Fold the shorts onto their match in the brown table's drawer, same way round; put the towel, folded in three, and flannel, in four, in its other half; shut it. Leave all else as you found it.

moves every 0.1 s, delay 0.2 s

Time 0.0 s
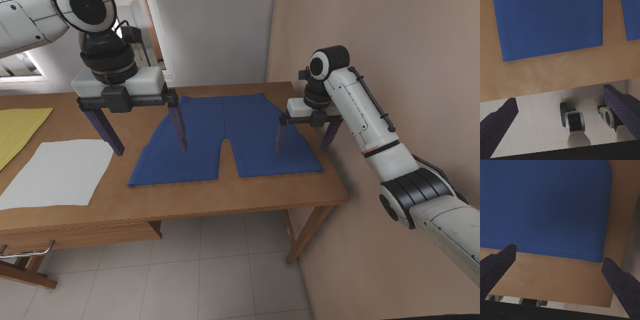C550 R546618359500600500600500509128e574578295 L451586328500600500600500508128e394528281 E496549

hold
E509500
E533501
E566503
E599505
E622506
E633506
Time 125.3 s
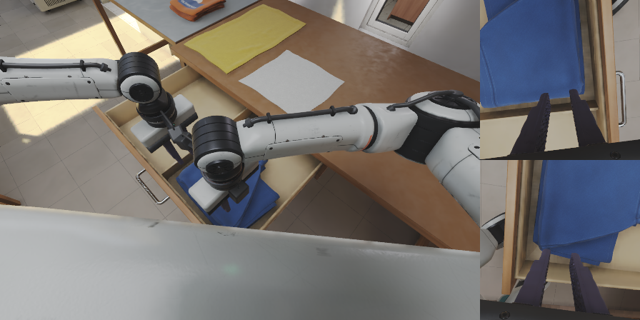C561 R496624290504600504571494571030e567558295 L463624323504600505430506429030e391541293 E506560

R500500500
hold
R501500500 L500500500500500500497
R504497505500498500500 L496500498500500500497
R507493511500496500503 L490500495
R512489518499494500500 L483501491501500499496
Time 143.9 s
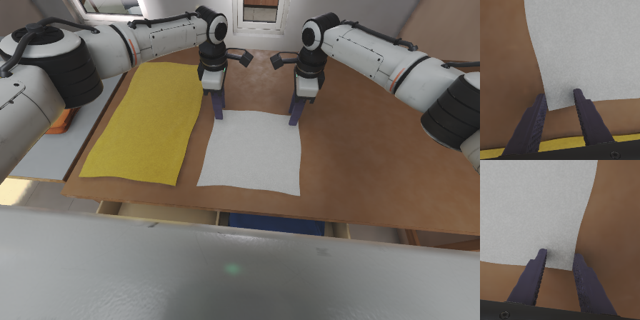C561 R542631362500600500510500600040e576552296 L483631368500600500490500400041e439547310 E506560

hold
R500501500 L500501500
R500501500 L500502500
R500502500 L500502500
L500503500
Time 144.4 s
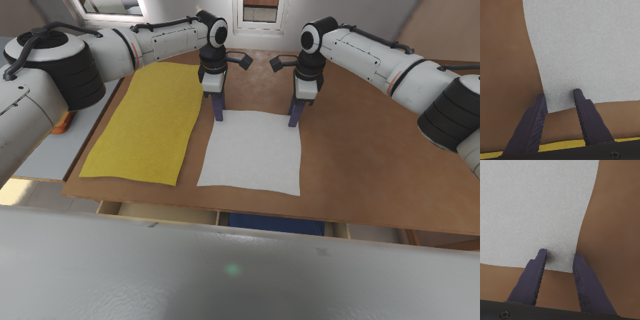C561 R542632362500600500510500600040e575553296 L483632368500600500490500400041e439548310 E506560

R500501500 L500503500500500500497
R500501500 L500503500500500500509
R500502500 L500504500
hold
R500502500500500500496 L500504500500500500495
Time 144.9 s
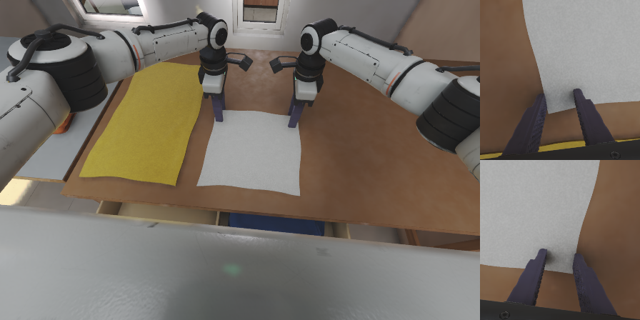C560 R542633362500600500510500600040e575553296 L483633368500600500490500400041e440548310 E506560

hold
R500503500 L500503499
hold
R500503500500500500497 L500504500
L500504500500500500497
hold
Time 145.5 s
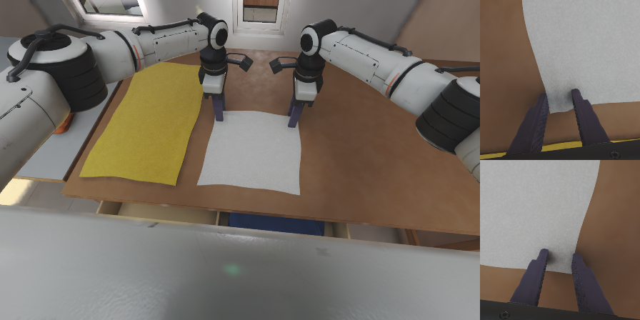C560 R542633362500600500510500600033e575553296 L483633368500600500490500400036e440548310 E506560

hold
R500503501500500500497 L500503500499500500497
hold
R500503500500500500495 L500504500500500500495
hold
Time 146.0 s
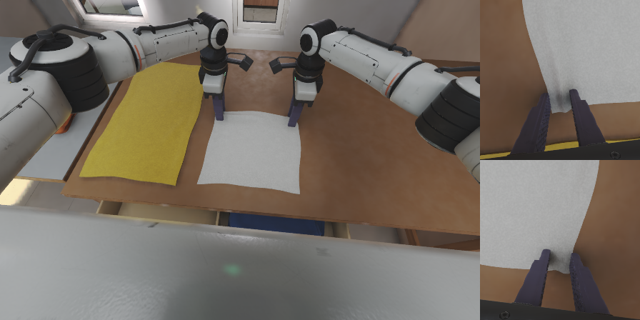C560 R542633362500600500510500600030e575553296 L484633368500600500490500400030e441548310 E506560

R501503500500500500495 L499504500500500500495
hold
R501503500499500500497
L499503500
R501504501500500500500
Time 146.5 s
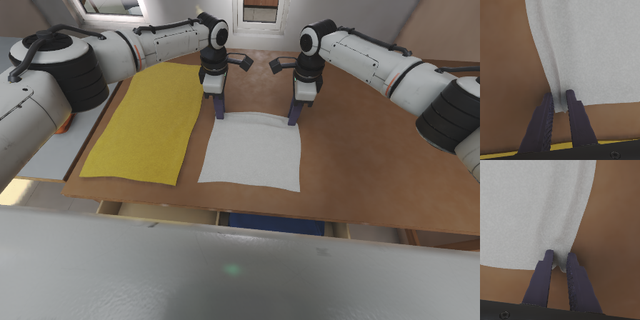C560 R542633362500600500510500600018e575553296 L484633368500600500490500400020e440548310 E506560

L499504500
R501503500
hold
R501503500500500500503 L499504500500500500497
R501504500 L499504500500500500490
L499503500500500500497
L499503500500500500509
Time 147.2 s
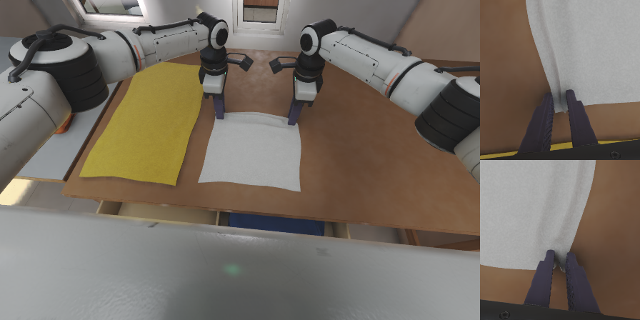C560 R542633362500600500510500600018e575553296 L484633368500600500490500400018e440548310 E506560

R501503500500500500503
R501503500500500500497
L500504500
hold
R501504500499500500509
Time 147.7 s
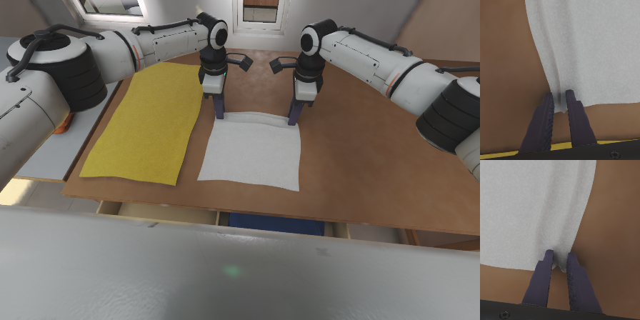C560 R542633362500600501510499600021e575553296 L483633368500600501490501400019e440548310 E506560

hold
R501504500500501500497 L500503500499500500496
L500504500
L500504500500500500496
hold
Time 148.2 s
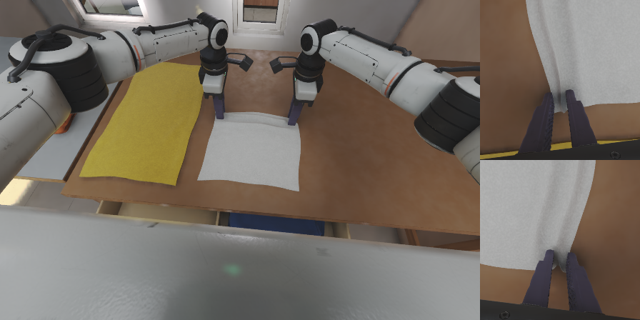C560 R542633362500600500510500599020e575553296 L484633369500600500490500400019e441549310 E506560

R500503500 L499504500500500500497
R500504500500500500497
hold
hold
R501503500499500500497 L499503500500500500497
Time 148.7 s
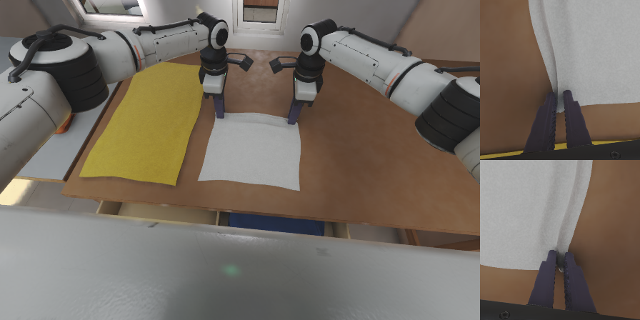C560 R542633362500600501510500599012e575554296 L484633369500600500490500400012e440548310 E506560

hold
R501504500500500500495 L499504500499500500495
hold
hold
hold
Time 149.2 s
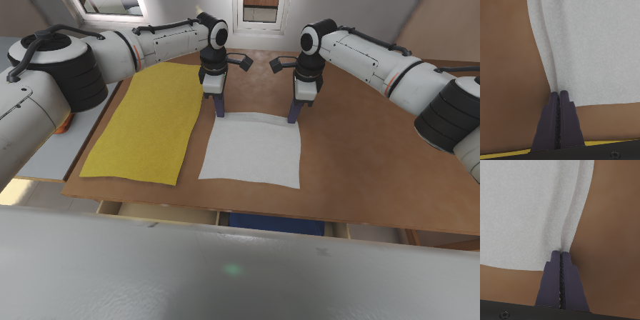C560 R542633362500600500510500600003e575554296 L484633369500600500490500400003e440549310 E506560

hold
hold
L499503500
hold
L499504500
R501503500
hold
R501504500
hold
L499503500
hold
L499504500
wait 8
R501503500 L499503500
hold
R501504500 L499504500
hold
hold
hold
hold
hold
L499503500
hold
L499504500
hold
R501503500
hold
R501504500
hold
L499503500
hold
L499504500
hold
hold
hold
hold
hold
hold
hold
L499503500
hold
L499504500
R501503500
hold
hold
R501501501499500499500 L499501500
R501499501 L499499500
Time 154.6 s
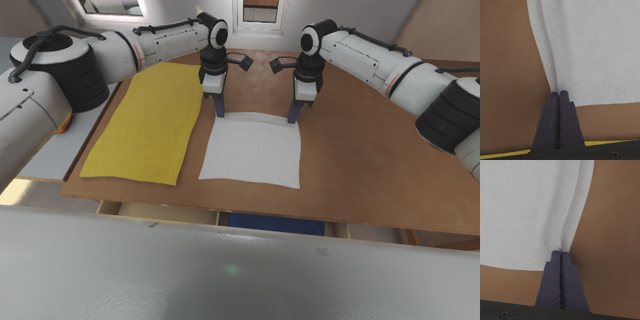C560 R542633362500600500510500600003e575554296 L484633368500600500490500400003e440549310 E506560

R501495500 L499494499
R501489498 L499489497
R500485495501500500500 L499485495501500500500
R499483493502500500500 L499483494502500500500
R499481491503500499500 L499480491503500500500
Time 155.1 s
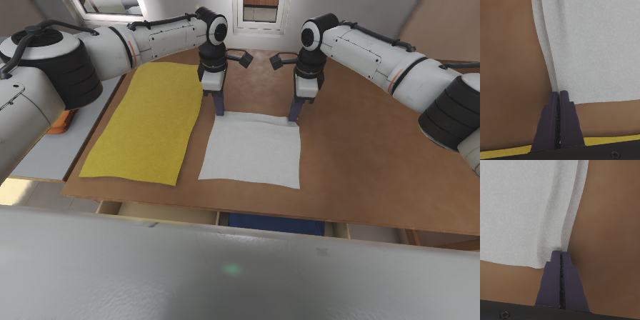C561 R542629361500600500510500600003e577552296 L483629367500600500490500400003e436546310 E506560

R499479488504500499500 L498479487504500500500
R498479483505500500500 L498479483506500500500
R498480480506500500500 L498480480506500499500
R498482477506500499500 L497482477506500499500e471486494
R497485474506500499500 L497485475506500499500e475487494
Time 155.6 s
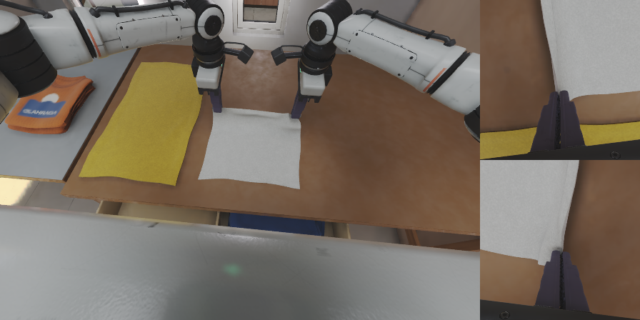C561 R541618354501600510510490599003e591549292 L483618359501599510490510401003e422540308 E506560

R496489472506500499500 L496489473506500499500e476490493
R496493471506500499500e518497490 L496493471506500500500
R496498471506500499500e516497490 L496498470506500500500
R497502471506500500500 L496502471506500499500
R497508471506500500500 L496509471505500499500
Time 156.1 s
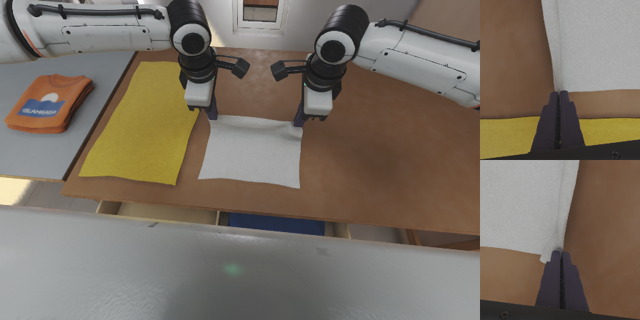C561 R539612339503597523510477597003e602547286 L481612345502597524491524403003e409534304 E506560

R496512473506500499500 L496512473506500500500
R496516474506500499500 L496516474506500500500
R497518476506500499500 L497518475506500499500
R498519478505500499500 L498519478505500500500
R498519481504499499500 L498519482504500500500
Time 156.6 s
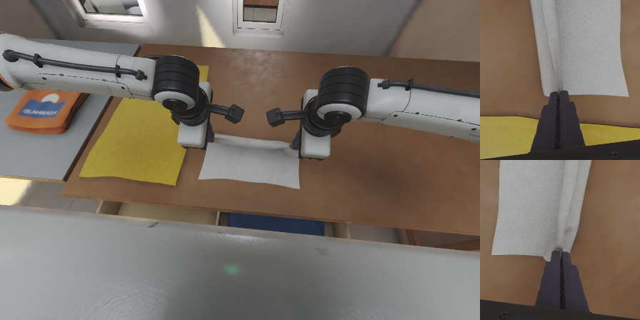C561 R538619324504594535509465593003e607552281 L479619330504594535491535407003e403539301 E506560

R499518485503499499500 L498518485503500500500
R499516488502500500500 L498517488502500500500
R499514490 L498514491
R499511493 L499511493501500500500
R499506497 L499506496
